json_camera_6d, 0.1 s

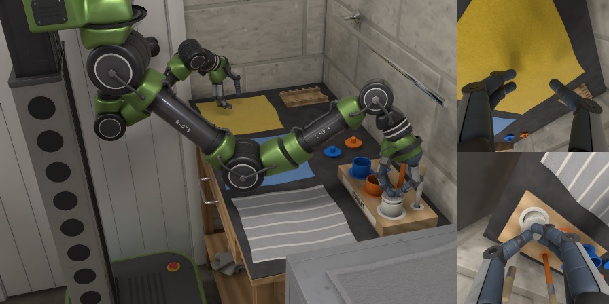R 389 89 1244, 5 85 53, -79 -29 54, 1, tips 0 -8 144, 12 5 145, -12 14 147. L 13 -181 1802, 38 74 55, 55 -66 51, 54, tips 0 36 146, 12 -35 146, -12 -35 146. Base. Camera 1649, -5 -85 -53
{"right": {"position": [0.389, 0.089, 1.244], "rotation": [-0.607, 0.445, -0.658, -0.793, -0.289, 0.536], "gripper": 0.001, "thumb": [0.000, -0.008, 0.144], "index": [0.012, 0.005, 0.145], "middle": [-0.012, 0.014, 0.147]}, "left": {"position": [0.013, -0.181, 1.802], "rotation": [-0.749, -0.108, 0.654, 0.546, -0.661, 0.515], "gripper": 0.054, "thumb": [0.000, 0.036, 0.146], "index": [0.012, -0.035, 0.146], "middle": [-0.012, -0.035, 0.146]}, "base": [0.000, 0.000, 0.000]}

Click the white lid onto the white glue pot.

{"right": {"position": [0.389, 0.093, 1.247], "rotation": [-0.607, 0.445, -0.658, -0.793, -0.289, 0.536], "gripper": 0.000, "thumb": [0.000, 0.001, 0.140], "index": [0.012, 0.004, 0.145], "middle": [-0.012, 0.001, 0.142]}, "left": {"position": [0.013, -0.181, 1.802], "rotation": [-0.749, -0.108, 0.654, 0.546, -0.661, 0.516], "gripper": 0.054, "thumb": [0.000, 0.036, 0.145], "index": [0.012, -0.035, 0.146], "middle": [-0.012, -0.035, 0.146]}, "base": [0.000, 0.000, 0.000]}
